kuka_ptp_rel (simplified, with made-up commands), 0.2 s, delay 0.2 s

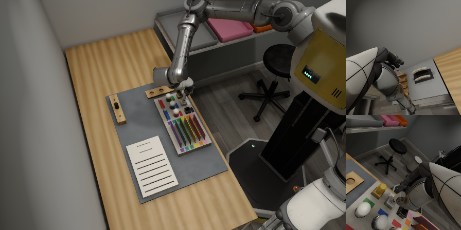R joints 27 72 -50 111 97 -101 -132, 378 -446 121, -3 1 -100, -99 11 3, 11, tips 16 36 134, 25 63 135, 6 64 135, -12 47 60. L joints 72 59 -36 117 66 -103 62, 648 222 557, 0 0 -100, -100 0 0, 104, tips 9 10 133, 25 -112 135, 7 -113 135, -11 -113 131. Torso joints 868. Base. Camera 920 198 1156, -34 -46 -82, -81 59 0

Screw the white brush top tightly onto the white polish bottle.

R: PTP_REL {A1 -0.44, A2 -0.91, A3 -0.52, A4 -0.94, A5 -1.12, A6 0.52, A7 -0.45}
R: GRIP(0.0)
R: SET_thumb({thumb_x 0.0, thumb_y 0.0, thumb_z -0.9})
